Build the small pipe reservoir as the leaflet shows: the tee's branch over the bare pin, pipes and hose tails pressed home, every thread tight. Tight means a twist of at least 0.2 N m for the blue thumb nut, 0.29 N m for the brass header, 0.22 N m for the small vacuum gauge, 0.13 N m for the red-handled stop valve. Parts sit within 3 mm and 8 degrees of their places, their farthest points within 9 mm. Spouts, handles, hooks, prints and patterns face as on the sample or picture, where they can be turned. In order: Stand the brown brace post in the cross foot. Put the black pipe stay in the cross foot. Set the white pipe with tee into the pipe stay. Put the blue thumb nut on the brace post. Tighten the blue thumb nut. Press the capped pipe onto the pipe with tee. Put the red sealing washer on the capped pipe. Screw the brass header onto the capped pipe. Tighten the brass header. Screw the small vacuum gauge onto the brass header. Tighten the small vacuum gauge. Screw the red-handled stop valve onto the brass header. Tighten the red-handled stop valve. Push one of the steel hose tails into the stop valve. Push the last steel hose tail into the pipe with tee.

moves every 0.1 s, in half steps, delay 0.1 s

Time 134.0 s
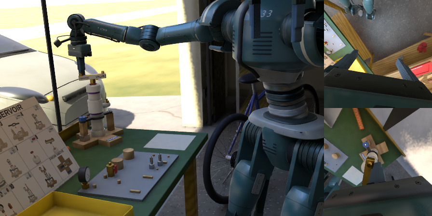C516 R415580664501600500436500577000e487544658 L559529472499600500548500412110e622506444

R504500479
hold
R500500500
hold
hold
R500496512
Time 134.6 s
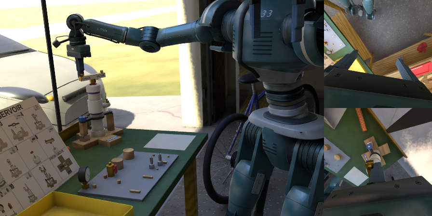C516 R415580660501600501435500576000e487545657 L559529472499600500548500412110e622506444

R502488527500500500537
R508474531
R519460522
R538466500
R559484478e553502565
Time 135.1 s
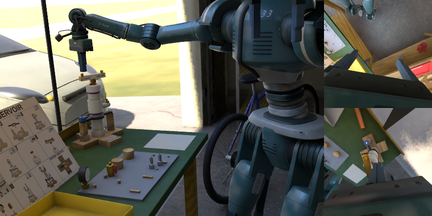C516 R418574666501600501435500576005e488543659 L559529472499600500548500412110e622506444

R553498477e551496558
R527502487e523494527
Re504498505
R499502497498500499500
hold
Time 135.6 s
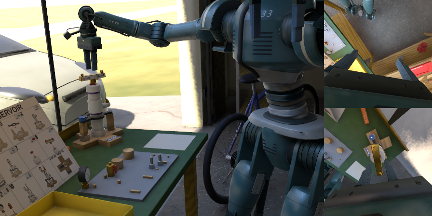C516 R426573662500600501435499576037e496543669 L559529472499600500548500412110e622506444

hold
hold
R498512499500508500500
R500524500500514500492
R500530500500512500500
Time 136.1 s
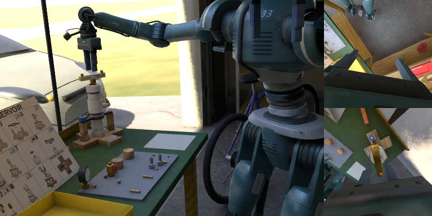C516 R426575662501600501438500579037e496543669 L559529472499600500548500412110e622506444

R500526500
R500518500
R500510500
R499504502
R500502500498500499471
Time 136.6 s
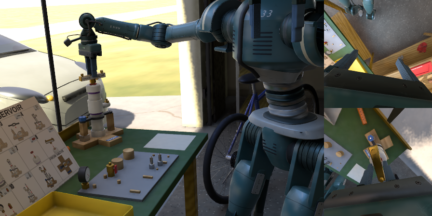C516 R426579662501600501441500581029e498544671 L559529472499600500548500412110e622506444

hold
R500500500
hold
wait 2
R500498500502480501500
R500496500502458501500
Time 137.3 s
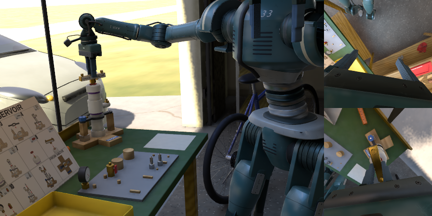C516 R426580662501600500441500581021e497544670 L559529472499600500548500412110e622506444

R500496500500434500500
R500496500502422501500
R500496500502430501500
R500496500502446501500
R500498500502470501500
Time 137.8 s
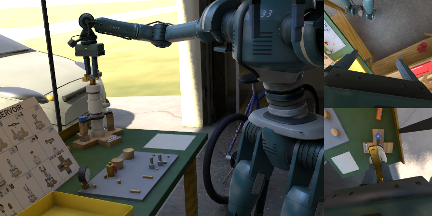C516 R426580662501600500407501538021e498543671 L559529472499600500548500412110e622506444

hold
R500496500
R500494500
hold
hold
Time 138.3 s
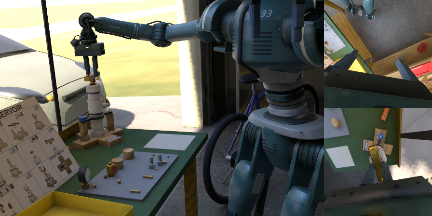C516 R426579662501600501403501525021e498543671 L559529472499600500548500412110e622506444

hold
R500496500500524500500
R500496500500550500500
R500496500500578500500
R500498500500600500500
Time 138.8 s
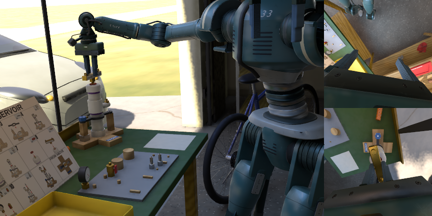C516 R426579662501600501412500548021e497543670 L559529472499600500548500412110e622506444

R500498500500610500500
R500498500499612502500
R500498500499612502500
R500498500500614500500
R500500500500616500500
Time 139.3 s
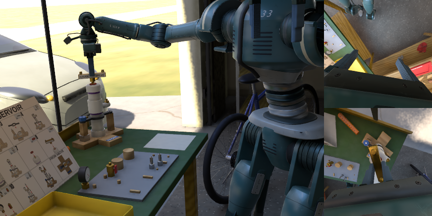C516 R426578662501600501493499600021e497544670 L559529472499600500548500412110e622506444

R500500500500614500500
R500498500500612500500e497512493
R500498500500610500500
R500500500500590500500
R500498500500564500500e501494503
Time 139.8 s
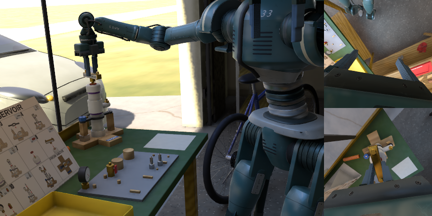C516 R426579662501600501581499558021e497546669 L559529472499600500548500412110e622506444

R500498500500534500500
R500498500
R500504500500502500500
R500508500
R500510500
